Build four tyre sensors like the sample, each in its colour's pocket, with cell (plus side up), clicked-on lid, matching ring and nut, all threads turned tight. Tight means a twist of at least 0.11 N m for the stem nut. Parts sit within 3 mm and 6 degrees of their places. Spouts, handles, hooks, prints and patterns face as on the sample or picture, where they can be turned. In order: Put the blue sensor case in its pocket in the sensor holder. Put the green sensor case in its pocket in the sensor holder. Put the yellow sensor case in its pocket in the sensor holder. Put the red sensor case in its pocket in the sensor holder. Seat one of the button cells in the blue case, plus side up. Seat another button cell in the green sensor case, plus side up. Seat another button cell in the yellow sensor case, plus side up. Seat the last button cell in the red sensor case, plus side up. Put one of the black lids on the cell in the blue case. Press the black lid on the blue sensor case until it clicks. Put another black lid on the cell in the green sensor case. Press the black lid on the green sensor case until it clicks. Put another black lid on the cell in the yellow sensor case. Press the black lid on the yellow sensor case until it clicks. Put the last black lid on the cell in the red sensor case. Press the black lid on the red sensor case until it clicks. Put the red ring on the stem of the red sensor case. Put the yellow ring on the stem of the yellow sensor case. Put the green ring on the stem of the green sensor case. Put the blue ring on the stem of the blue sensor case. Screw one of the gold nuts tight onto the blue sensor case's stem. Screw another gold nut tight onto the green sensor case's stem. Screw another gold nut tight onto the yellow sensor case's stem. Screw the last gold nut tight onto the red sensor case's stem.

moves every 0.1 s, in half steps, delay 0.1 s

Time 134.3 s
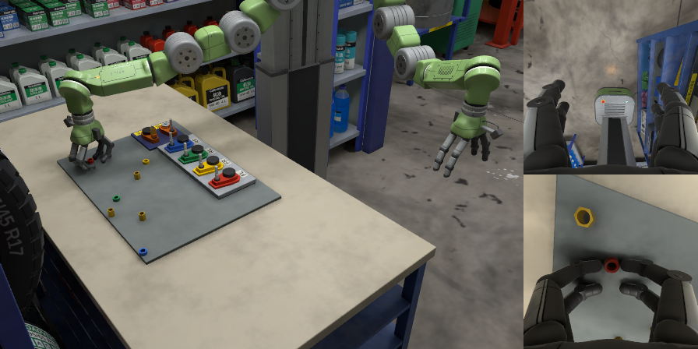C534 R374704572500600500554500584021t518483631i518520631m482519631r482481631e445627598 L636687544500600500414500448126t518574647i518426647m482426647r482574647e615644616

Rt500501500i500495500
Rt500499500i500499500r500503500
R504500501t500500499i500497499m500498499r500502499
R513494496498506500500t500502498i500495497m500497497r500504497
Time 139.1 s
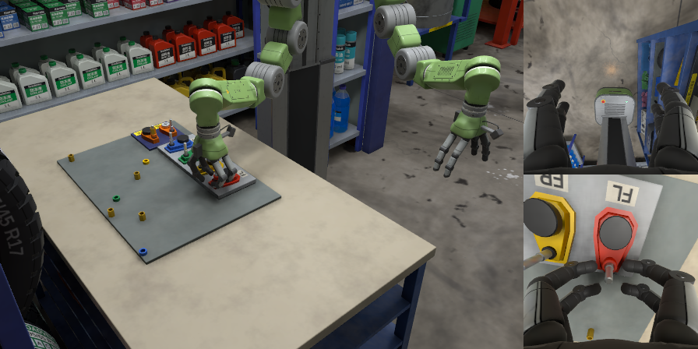C534 R467695535500600500577500436032t518476630i518524630m482523630r482477631e502650601 L636687544500600500414500448126t518574647i518426647m482426647r482574647e615644616

R500492502
R500482502
R501466504
R499454504
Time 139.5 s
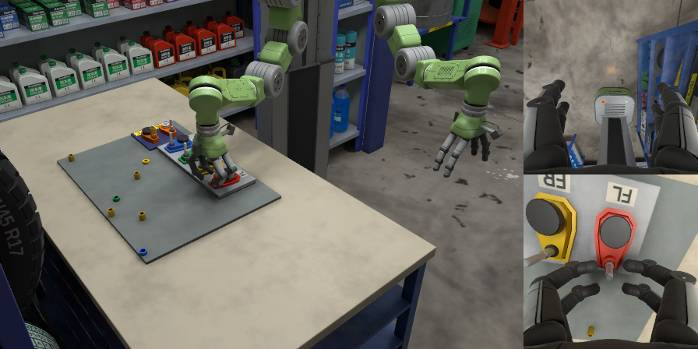C534 R466693535500600500577500436031t518477630i518524630m482523630r482476631e502649601 L636687544500600500414500448126t518574647i518426647m482426647r482574647e615644616

R492446509
R479446516
R456458528e489460506 Le500500498
R433472543e484464511 Le500502498
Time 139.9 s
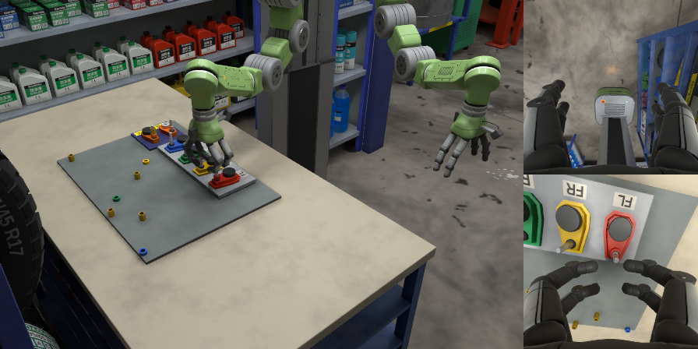C534 R463682537500600500577500436031t518477630i518524630m482523630r482476631e501644600 L636687544500600500414500448126t518574647i518426647m482426647r482574647e615644616

R412492557500498500500
R398506567
R390522569
R388534569
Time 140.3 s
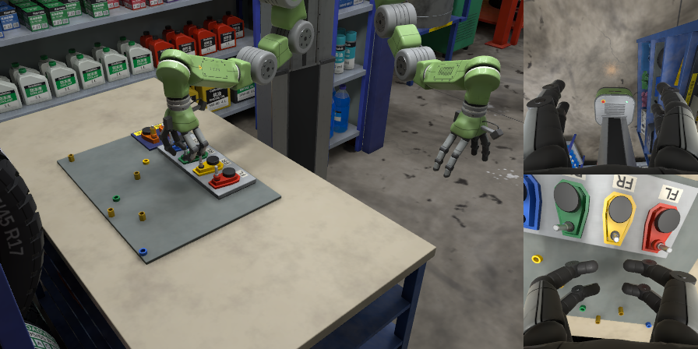C534 R445682548501600500578499437031t518477630i518524630m482523630r482476631e496639603 L636687544500600500414500448126t518574647i518426647m482426647r482574647e615645616

R387548571
R389556571
R403554563
R417546554
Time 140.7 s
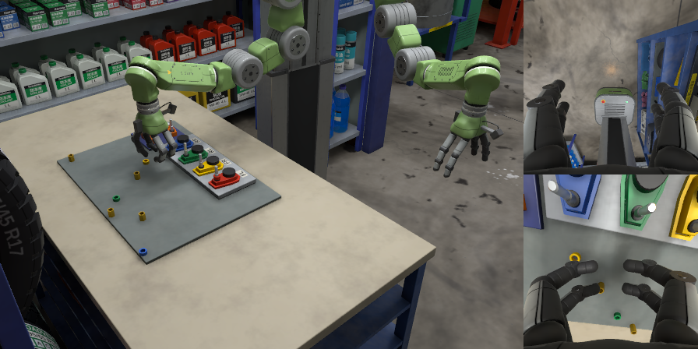C534 R422692562501600500578499437031t518477630i518524630m482523630r482476631e486642604 L636687544500600500414500448126t518574647i518426647m482426647r482574647e615644616

R440532538499498504500
R463518524
R483508513
hold
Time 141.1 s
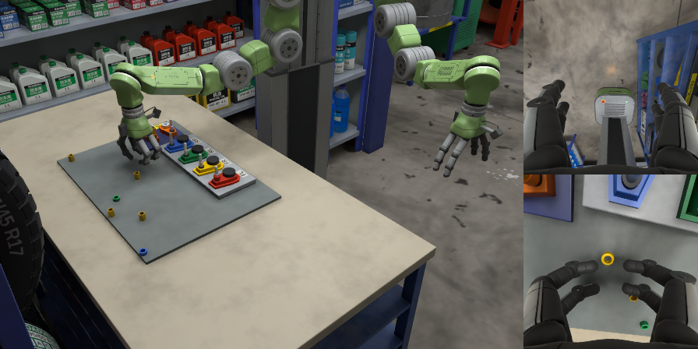C534 R410698569500600500578500438031t518477630i518524630m482523630r482476631e479643605 L635687544500600500414500448126t518574647i518426647m482426647r482574647e615644616

hold
hold
R500504502
R500510502
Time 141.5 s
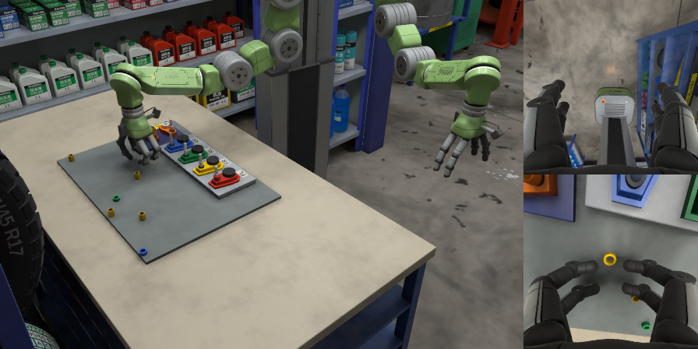C534 R410698569500600500578500438031t518477630i518524630m482523630r482476631e478643605 L636687544500600500414500448126t518574647i518426647m482426647r482574647e615644616

R500516502
R502518500
R502518500
R500514502t500503500i500497500m500498500r500503500
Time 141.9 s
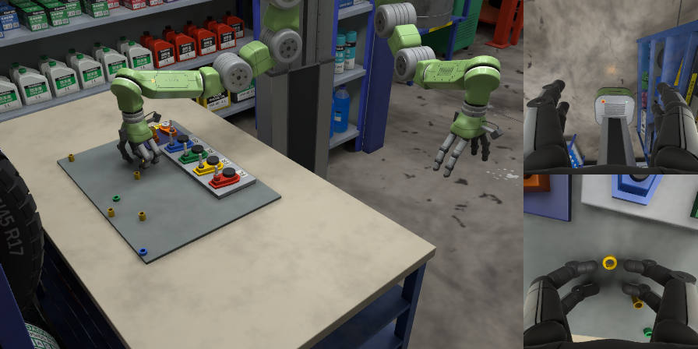C534 R410702569500600500578500438031t518477630i518524630m482523630r482476631e479645605 L636687544500600500414500448126t518574647i518426647m482426647r482574647e615644616

R501510504t500505500i500492500m500495500r500505500
R501506504t500505500i500495500r500505500
Ri500495500m500495500r500505500
Rt500502500i500495500m500495500r500505500
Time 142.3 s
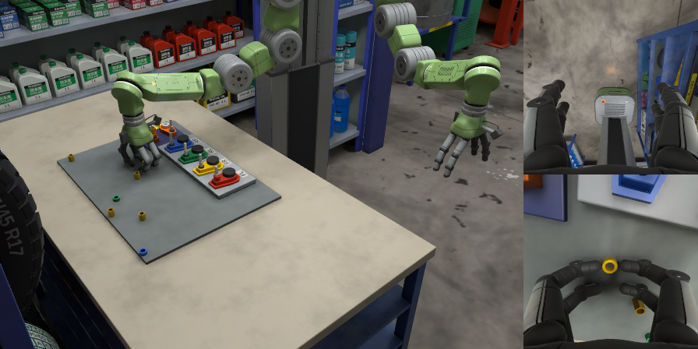C534 R410704569500600500578500438021t518482630i518518630m482519630r482481631e479646605 L636687544500600500414500448126t518574647i518426647m482426647r482574647e615644616

Rt500502500r500505500
Rt500503500m500497500
R502498500t500500499i500498499m500499499r500502499
R511494498t500501498i500495497m500496498r500503497
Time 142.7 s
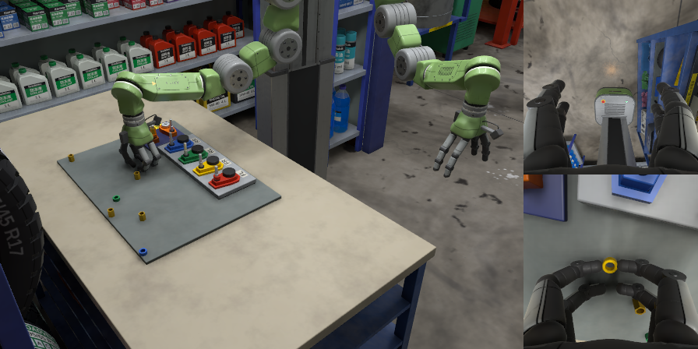C534 R410704569500600500578500438017t518483631i518516631m482515630r482486631e479646605 L636687544500600500414500448126t518574647i518426647m482426647r482574647e615644616

R524484492m500497498r500503498
R544466482t500504499i500494498m500496499r500504499
R566450472500502500500i500495499
R587436461m500498500
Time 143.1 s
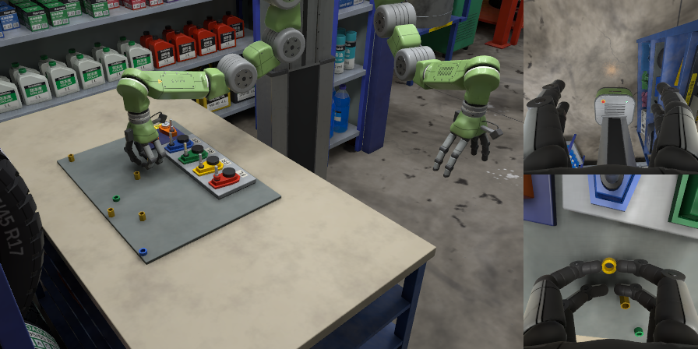C534 R416700566499600500578500438015t518483630i518514630m482511628r482489628e482646605 L635687544500600500414500448126t518574647i518426647m482426647r482574647e615644616

R600430455m500498500
R606434453i500494498r500501500
R606444453
R595458459i500495498m500501500
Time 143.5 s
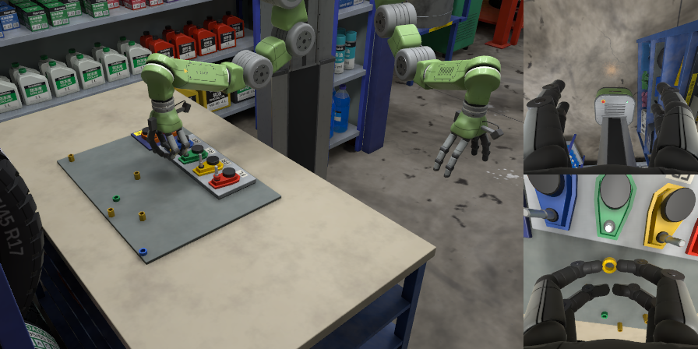C534 R437686557499600500578501437015t518483631i518514631m482509628r482491628e493643606 L636687544500600500414500448126t518574647i518426647m482426647r482574647e615644616

R580474466501502496500t500502499i500496499m500502501r500499501
R555496476i500497499m500503501r500498501
R533510486i500498499r500497501
R515510495t500501499m500502501
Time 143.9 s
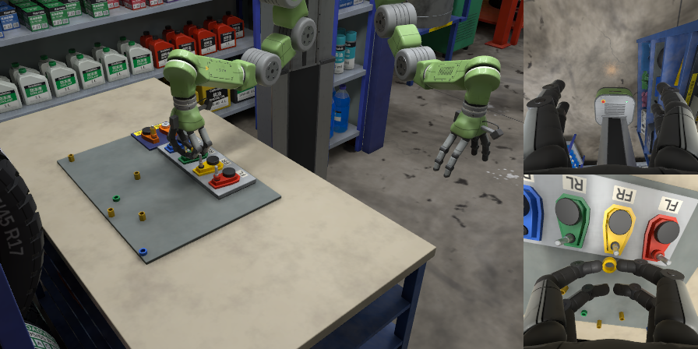C534 R451683550500600500577501436016t518483631i518514631m482511629r482490629e499642606 L636687544500600500414500448126t518574647i518426647m482426647r482574647e615644616

Rr500498501
R502498502t500502499i500497498
Rt500504498i500495497m500498499r500502499
Ri500494497m500497498r500503498
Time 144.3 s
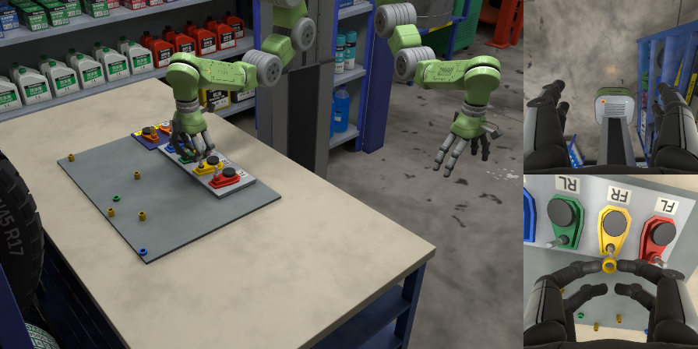C534 R452684549500600500577500436016t518483630i518514631m482512630r482488630e500643606 L636687544500600500414500448126t518574647i518426647m482426647r482574647e615644616

R503506505
R507514507t500505498i500493497m500497499r500503499
R508524510
R508532510
